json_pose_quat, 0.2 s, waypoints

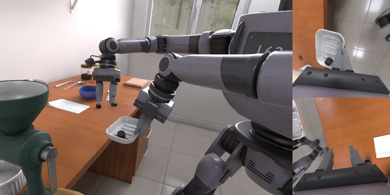R 441 -422 86, 12 29 -95, 65 -75 -15, 49. L 404 -188 77, 21 -24 -95, -62 72 -32, 3. Camera 616 165 332, -49 -80 -34, -87 49 12
{"right": {"position": [0.441, -0.422, 0.086], "rotation": [0.120, -0.929, -0.334, -0.108], "gripper": 0.049}, "left": {"position": [0.404, -0.188, 0.077], "rotation": [0.058, -0.346, 0.924, -0.151], "gripper": 0.003}}

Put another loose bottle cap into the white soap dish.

{"right": {"position": [0.436, -0.472, 0.074], "rotation": [0.090, -0.929, -0.338, -0.119]}, "left": {"rotation": [0.059, -0.346, 0.924, -0.152], "gripper": 0.000}}
